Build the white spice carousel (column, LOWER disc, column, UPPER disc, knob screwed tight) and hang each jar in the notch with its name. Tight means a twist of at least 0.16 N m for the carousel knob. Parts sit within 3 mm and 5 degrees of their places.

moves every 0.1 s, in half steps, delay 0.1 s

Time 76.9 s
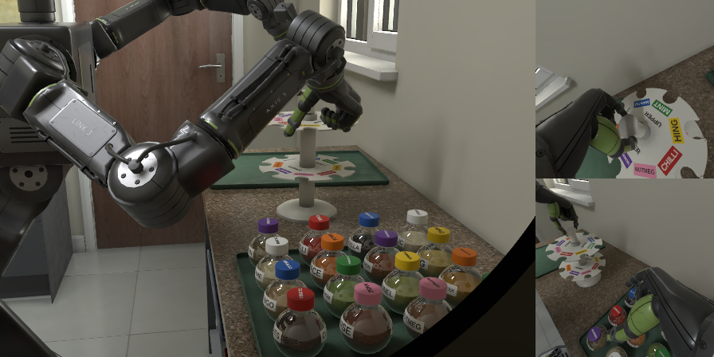C517 R521549485468582547582500557059t515496625i515597625m506544574r490540566l479539559e464555419 L525547577499600500402499480023t515480624i516428625m506457565r490459558l479460553e442495626

L498502498500590498500m500499498r499499499l500499499
L498502498500588500500
L500502498500586500500
L498502498500586500500t505472492m500499499r500499499l500499499
L497502496498590502500
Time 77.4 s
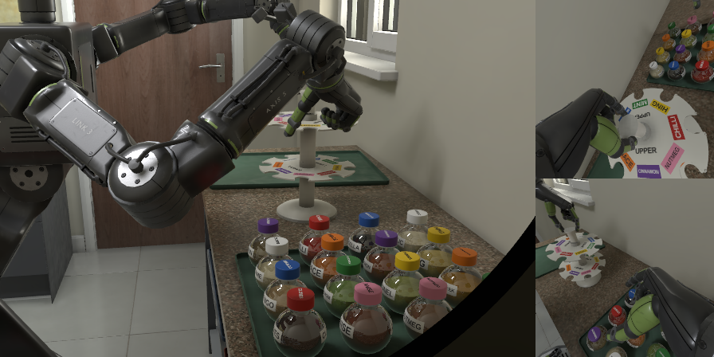C517 R521549485468582547582500557059t515496625i515597625m506544574r490540566l479539559e464555419 L525547577500600500420500561024t515480624i516428626m506456563r490458557l478459552e443509631

L497502496498594502500
L495504497500596502500
L495504497500596502500
L493502497500586502500
L493502497500568502500
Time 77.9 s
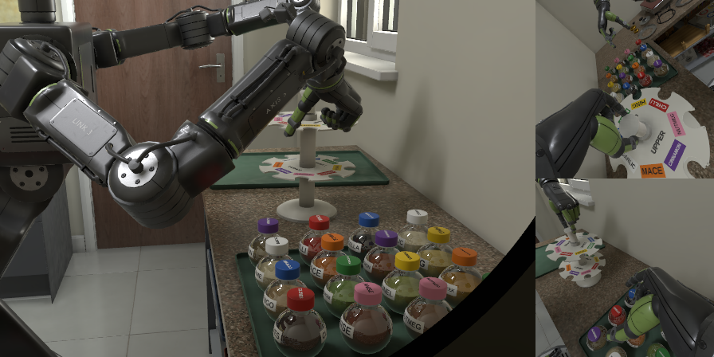C517 R521549484468582547582500557059t515496625i515597625m506544574r490540566l479539559e464555419 L526547576501600500496500600024t517481624i516429626m506455562r490458556l478458551e458515614

L494502499500544502500
hold
L494502499500504502500
hold
Lt500474493i502525492r500499500
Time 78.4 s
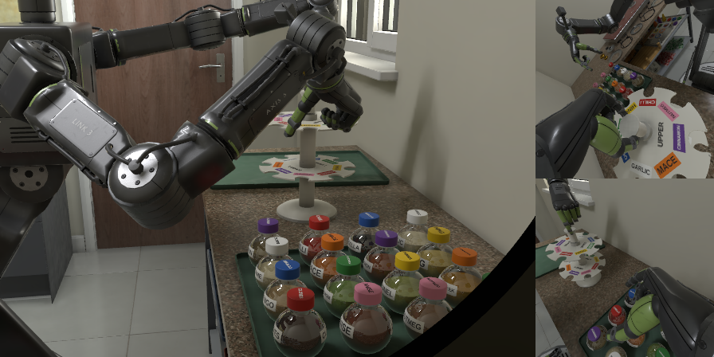C517 R521549484468582547582500557059t515496625i515597625m506544574r490540566l479539559e464555419 L526547576501600499522501598024t518481624i516429626m506455562r490458556l478458551e462514604

Lt500488498i501512497
L494500501t500501500i501500500r500501500
L494500501500486502500t501502500i501497500r500501500e489496520
L494500501500466502500t500504500i500496500
L494498503500442502500t499510500i499488500m500501504r500501502l500501501
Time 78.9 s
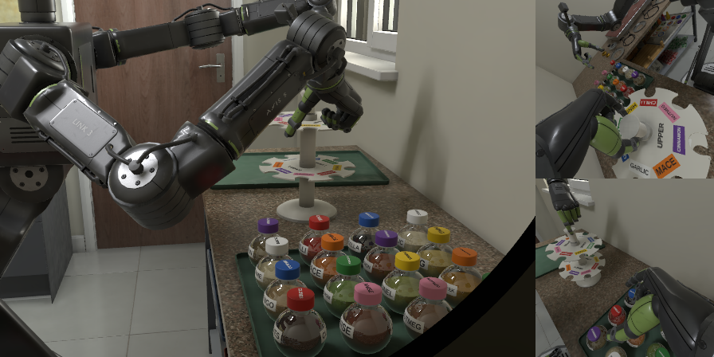C517 R521549484467582547582500557059t515496625i515597625m506544574r490540566l479539559e464555419 L526547576500600500510500599029t518484624i516426625m506455562r490458556l478458551e459513610

L496496503498422500500t498510500m500501506r500501506l501502505
L496496503498410498500t498505500i499494500m500500506r500501505l500501504
L496496501498404498500t499500500m500500506l501502504e443480567
L496496499498404498500m500501505r500500502l501502503e449456546
L498496498498408500500m500501504r500500502l501501503
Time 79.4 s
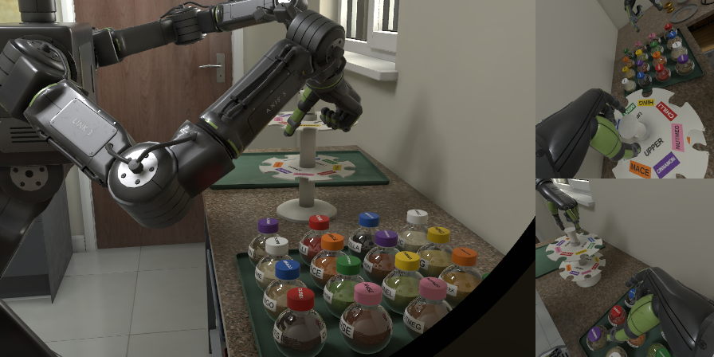C517 R521549485468582547582500557059t515496625i515597625m506544574r490540566l479539559e464555419 L525547577499600500427500569040t516491624i515416626m506456572r490460562l479461557e444509630

L498496498498412500500t499499500r500500502
L498498498498414500500r500500502l500500502e486448490
L498498500498412500500m500500501r500500502
L498496500500410500500r500500502l500500501
L496496499500406500500
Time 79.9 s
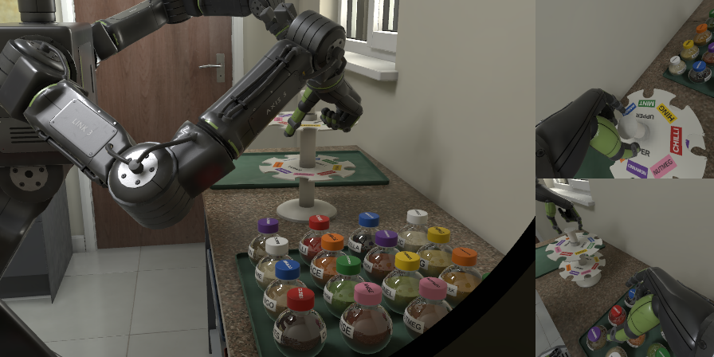C517 R521549484468582547582500557059t515496625i515597625m506544574r490540566l479539559e464555419 L525547577499600500400499501040t515491624i515416626m506457574r490460565l479461559e441496627

L498496500500400500500e532456431
L498498500500396500500
L498498500500394500500e543476411
L496500501498394502500
L494498501498396502500
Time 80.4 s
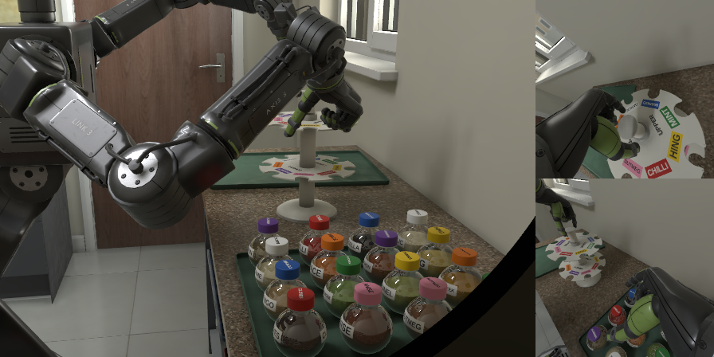C517 R521549484468582547582500557059t515496625i515597625m506544574r490540566l479539559e464555419 L525547577500600499443500418040t515491624i515416626m506457574r490460566l479461559e451488606

L494500501500396502500e548522406
L494498501500404502500
L494498501500422500500
L494500501500448500500
hold
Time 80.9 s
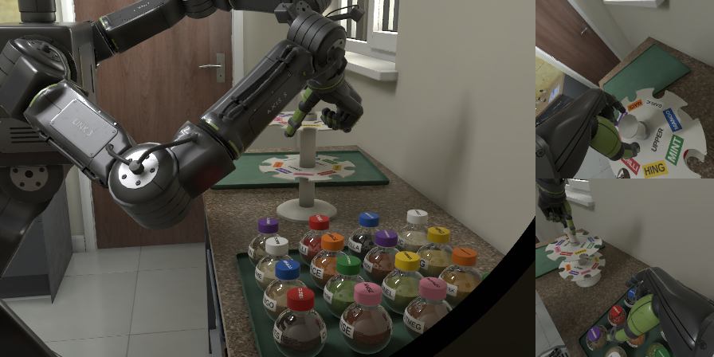C517 R521549484468582547582500557059t515496625i515597625m506544574r490540566l479539559e464555419 L525547577500600500518500402040t515491624i515416626m506457574r490460566l479461559e461494588

L496498503498496500500
L496498503
L496500501500500500500
hold
L498498502t500490500i500510500
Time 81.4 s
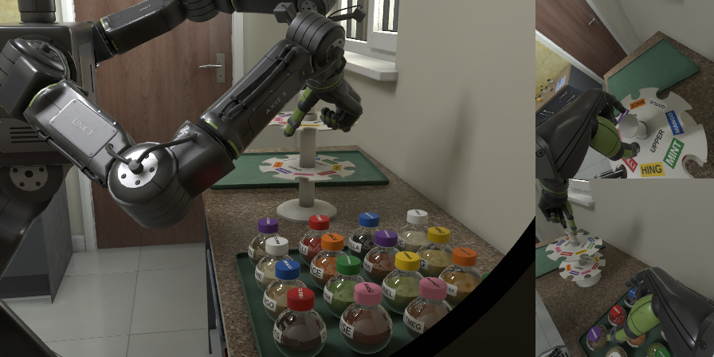C517 R521549484468582547582500557059t515496625i515597625m506544574r490540566l479539559e464555419 L525547577500600500520500402040t515491624i515416626m506457574r490460566l479461559e461495587

L498498502500502500500t500489500i500511500
Lt500489500i500512500
L496498503500504500500t500490500i500508500
L496498503500512500500t500499499i500505499
L496500503500526500500t501488497i502515496m500500498r500500498l500499498e491486516
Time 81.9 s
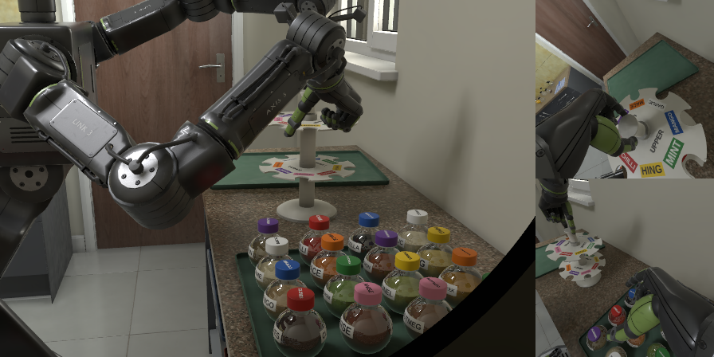C517 R521549484468582547582500557059t515496625i515597625m506544574r490540566l479539559e464555419 L525547577499600500515500401025t515481625i515426626m506457574r490460566l479461559e461494588

L498500502500548498500t502478494i504525492m500500497r500500497l501500497
L498500500500578498500t502473492i504528491m500500497l501500497
L498500500498598500500t502472492i504529491m500500497r500500497l501499497e463474576
L500500500500604500500m500500497r500500497l501500498
L500500500500604498500m500500497r500500497l500500498
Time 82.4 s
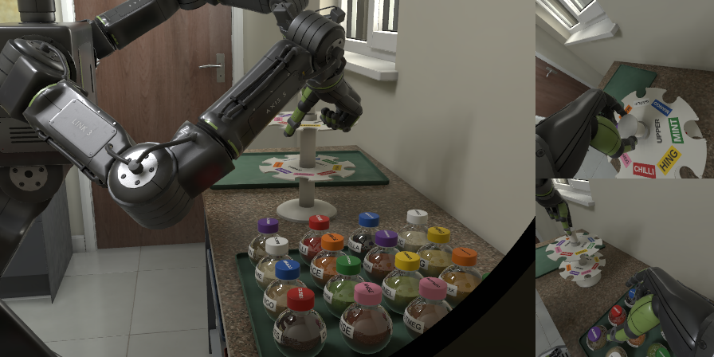C517 R521549484468582547582500557059t515496625i515597625m506544574r490540566l479539559e464555419 L525547577499600500445499417023t514480624i516428625m506457570r490460561l479460555e451488605

L500500500500604500500m500500497r500500497l500500498e457512587
L500500498500604500500
L500500498500604498500t504472492m500500497r500499497l500499498
L498500500500600498500e473544564
L498500500500592500500m500500497
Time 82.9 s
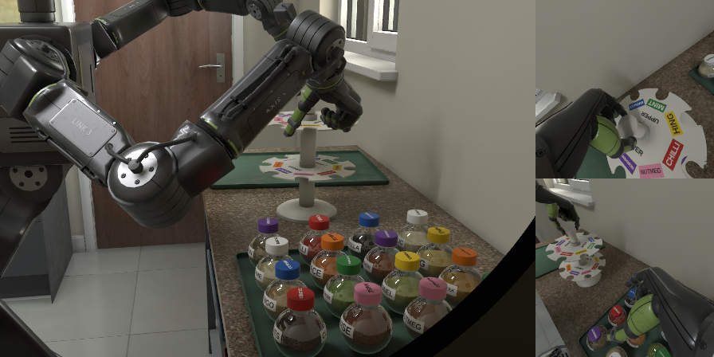C517 R521549485468582547582500557059t515496625i515597625m506544574r490540566l479539559e464555419 L525547577499600500400499499023t514480624i516428625m506456565r491459557l479460552e441495627

L500500498500588500500m500499498r499499499l500499499
L500500498500588498500e510566521
L500500498500586498500e523572506
L498502500500588500500m500499499r500499499
L498502498500592502500
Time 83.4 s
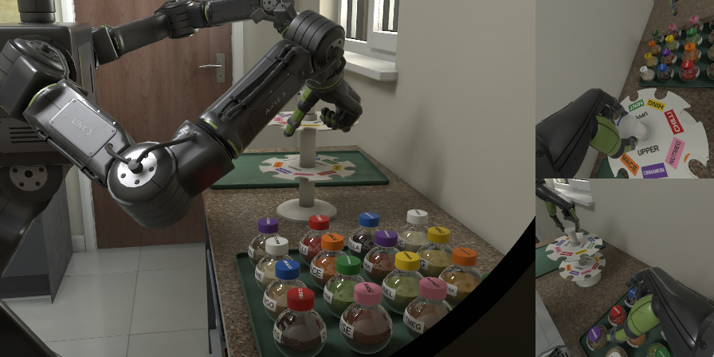C517 R521549485468582547582500557059t515496625i515597625m506544574r490540566l479539559e464555419 L525547577500600500432500573024t516481624i516429625m506455563r490458556l478459551e444511630

L498502498500596502500
L498502498500596500500
L496502499500592500500
L496502499500578502500
L496502501500558502500
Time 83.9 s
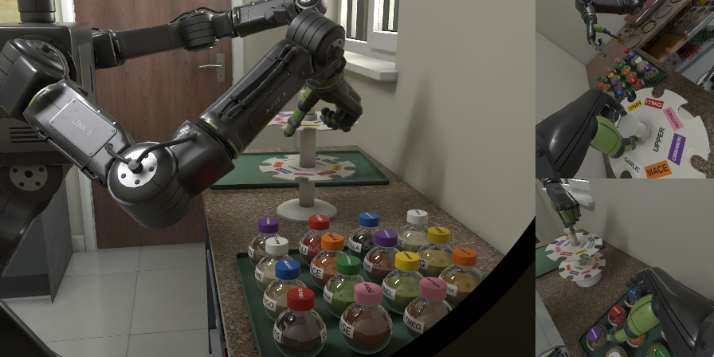C517 R521549484468582547582500557059t515496625i515597625m506544574r490540566l479539559e464555419 L526547576500600499509501600024t517480624i516428625m506455562r490457556l478459551e459515611

L494502501502530502500
hold
hold
hold
L496500501t500481496i501519495
